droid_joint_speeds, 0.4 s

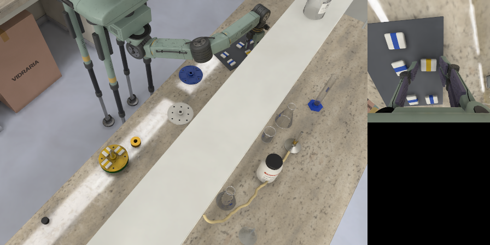R joints -10 109 -91 70 -72 96 10, 642 442 938, 0 0 -100, 95 -32 0, 48. Torso joints 597. Base. Camera 1168 -765 2219, -33 40 -86, 75 66 2

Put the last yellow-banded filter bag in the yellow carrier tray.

[0.02, -0.03, -0.01, 0.04, -0.01, -0.04, 0.01, 0.72, 0.000, 0.000, 0.000, 0.000]
